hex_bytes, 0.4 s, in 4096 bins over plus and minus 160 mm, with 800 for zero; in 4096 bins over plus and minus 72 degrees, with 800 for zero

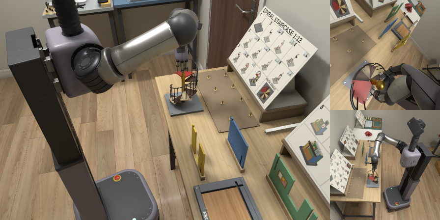R 45 633 990, -1 90 43, 3 43 -90, 31, tips 13 18 104, 20 61 105, 5 61 105, -9 34 55. Base. Camera 856, -3 67 74, 100 5 0

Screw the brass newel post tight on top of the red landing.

8197F280680B5C533D9E4800800800800800800800800800800800800800800800
